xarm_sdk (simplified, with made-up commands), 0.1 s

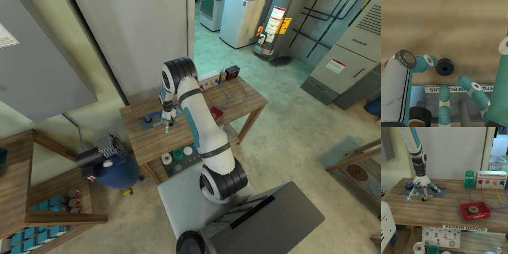R 619 -7 882, 0 0 -100, 82 57 0, 44, tips 0 -30 147, 112 -36 130, 18 24 147, -18 24 147, -113 -36 129. Camera 6 154 1746, 49 -26 -83, -47 -88 0
arm.set_servo_cartesian([618.7, -6.6, 882.0, -179.8, -0.2, 124.9])
arm.set_gripper_position(236)
arm.move_thumb(0.0, -30.2, 146.8)
arm.move_index(112.4, -36.4, 129.6)
arm.move_middle(17.6, 24.1, 146.8)
arm.move_ring(-17.7, 24.0, 146.6)
arm.move_little(-112.7, -36.4, 129.3)

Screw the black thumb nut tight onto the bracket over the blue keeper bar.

arm.set_servo_cartesian([619.3, -6.8, 862.9, -179.9, -0.2, 124.9])
arm.set_gripper_position(238)
arm.move_thumb(0.0, -30.1, 146.8)
arm.move_index(112.7, -36.4, 129.4)
arm.move_middle(17.7, 24.3, 146.9)
arm.move_ring(-17.8, 24.1, 146.5)
arm.move_little(-112.6, -36.3, 129.4)
